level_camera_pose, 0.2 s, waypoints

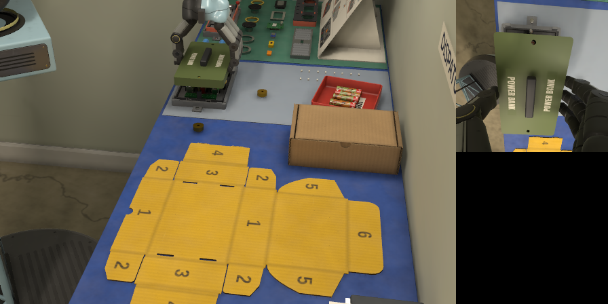R -54 694 1432, 1 100 0, 99 -1 -14, 117, tips 0 -74 176, 30 66 178, 0 66 178, -30 66 178. Base. Camera 1610, 0 57 82, 100 0 0
R487673608501600500599499486117t500500500i500500500m500500500r500500500 B500500500

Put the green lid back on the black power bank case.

R486675614501600500599499485102t500514502i500491501m500491500r500494500
